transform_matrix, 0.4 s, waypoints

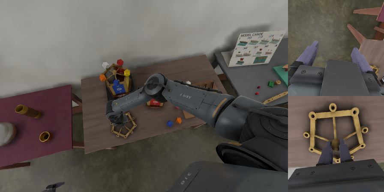R 442 -54 45, 0 -1 -100, -40 -92 0, 22. L 340 399 195, 1 0 -100, 82 -58 0, 94. Base. Camera 203 -41 957, 29 -28 -92, -69 -72 0
right matrix: 0.915 -0.402 0.000 0.442 -0.402 -0.915 -0.005 -0.054 0.002 0.005 -1.000 0.045; gripper: 0.022
left matrix: 0.577 0.817 0.006 0.340 0.817 -0.577 0.001 0.399 0.004 0.004 -1.000 0.195; gripper: 0.094
base: 0.000 0.000 0.000

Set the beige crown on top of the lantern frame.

right matrix: 0.922 -0.386 0.004 0.442 -0.386 -0.922 -0.004 -0.077 0.005 0.002 -1.000 0.183; gripper: 0.020
left matrix: 0.577 0.817 0.006 0.341 0.817 -0.577 0.001 0.399 0.004 0.004 -1.000 0.196
